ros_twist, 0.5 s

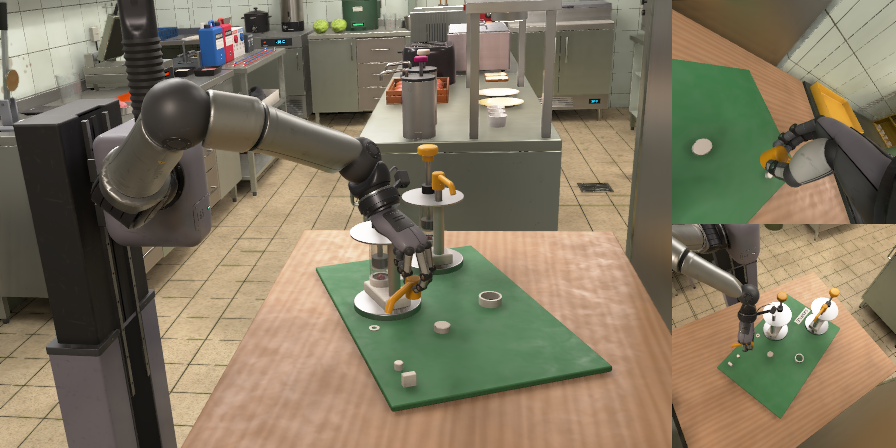R 523 -196 128, 2 6 -100, 72 -69 -3, 16, tips 13 26 104, 20 54 105, 4 55 105, -8 36 47. Base. Camera 598 -1201 583, -17 93 -34, 98 17 -5

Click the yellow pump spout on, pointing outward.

twist: {linear: {x: -0.022, y: 0.082, z: 0.085}, angular: {x: -0.04, y: 0.02, z: 0.72}}
gripper: {position: 0.001}
thumb: {thumb_x: 0.000, thumb_y: 0.000, thumb_z: 0.000}
index: {index_x: 0.000, index_y: 0.000, index_z: 0.000}
middle: {middle_x: 0.000, middle_y: 0.000, middle_z: 0.000}
ring: {ring_x: 0.000, ring_y: 0.000, ring_z: 0.000}
cmd_vel: {linear: {x: 0.000, y: 0.000}, angular: {z: 0.000}}
